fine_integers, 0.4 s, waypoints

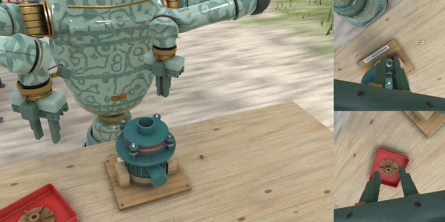R 457 -253 241, -1 -1 -100, 61 79 -1, 36. L 348 91 227, 1 0 -100, 75 67 1, 12. Base. Camera 1072 -221 720, -74 34 -58, 39 92 4
45736,-25323,24072,-10195,-29673,115,3577,34776,9135,22721,12818,28586,36,1202,0,0,0

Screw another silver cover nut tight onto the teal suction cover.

45827,-25334,24023,-10213,-29695,87,3577,42433,1561,23721,48,31317,23,0,10,1,3
